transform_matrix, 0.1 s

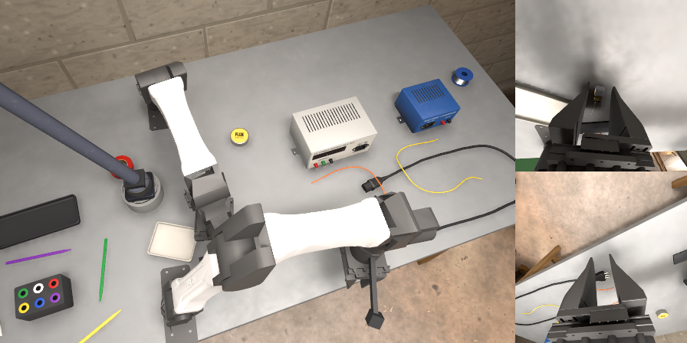R 438 -338 118, -5 -4 -100, -99 13 4, 27. L 179 -84 19, 0 4 -100, 99 -15 0, 38. Camera 192 -452 915, 11 45 -88, 98 -19 2
right matrix: -0.123 -0.991 -0.045 0.438 -0.991 0.125 -0.039 -0.338 0.044 0.040 -0.998 0.118; gripper: 0.027
left matrix: 0.153 0.988 0.005 0.179 0.988 -0.153 0.036 -0.084 0.037 -0.001 -0.999 0.019; gripper: 0.038

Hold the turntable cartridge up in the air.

right matrix: -0.125 -0.991 -0.045 0.438 -0.991 0.127 -0.039 -0.338 0.044 0.040 -0.998 0.118
left matrix: 0.153 0.988 0.006 0.179 0.988 -0.153 0.029 -0.086 0.030 0.001 -1.000 0.017
